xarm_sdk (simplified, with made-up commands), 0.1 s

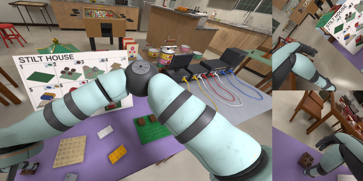R 382 242 832, 0 0 -100, 30 95 0, 58, tips 13 4 104, 18 74 105, 3 75 105. L 395 338 1154, 0 0 -100, -100 0 0, 81, tips 13 10 103, 18 -89 104, 3 -90 105. Base. Head -21 29. Camera 223 -30 1244, 65 -31 -69, -34 -93 10
right.set_servo_cartesian([382.4, 241.9, 831.9, -179.9, 0.0, 162.3])
right.set_gripper_position(609)
right.move_thumb(12.9, 4.2, 104.4)
right.move_index(18.0, 74.3, 105.3)
right.move_middle(3.2, 74.8, 104.8)
left.set_servo_cartesian([395.5, 337.8, 1153.7, -180.0, 0.0, -90.1])
left.set_gripper_position(850)
left.move_thumb(12.7, 10.4, 103.3)
left.move_index(17.8, -89.1, 104.2)
left.move_middle(3.5, -89.6, 105.2)
base.move(0.0, 0.0, 0.0)
head.move(-21.0, 28.9)

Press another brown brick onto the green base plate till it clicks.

right.set_servo_cartesian([382.5, 241.7, 832.1, -179.9, 0.0, 162.2])
right.set_gripper_position(614)
right.move_thumb(13.2, 3.8, 104.4)
right.move_middle(3.3, 75.0, 104.8)
left.set_servo_cartesian([395.4, 337.8, 1153.7, -180.0, 0.0, -90.1])
head.move(-20.8, 29.0)
